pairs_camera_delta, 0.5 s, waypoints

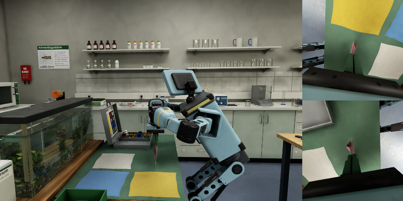R 41 252 1426, 1 99 11, 100 0 -6, 2. L 29 274 1246, 0 99 12, -100 0 6, 2. Base. Camera 579, -1 -99 -12

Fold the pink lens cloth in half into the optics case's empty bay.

R: position x=-21 y=-4 z=+12 rotation rx=+0.7 ry=-5.9 rz=-0.5 grip=+1 | L: position x=-4 y=-5 z=+17 rotation rx=+1.1 ry=-6.0 rz=-0.3 grip=-1 | base forward=+0 left=+0 turn_left=+0.0
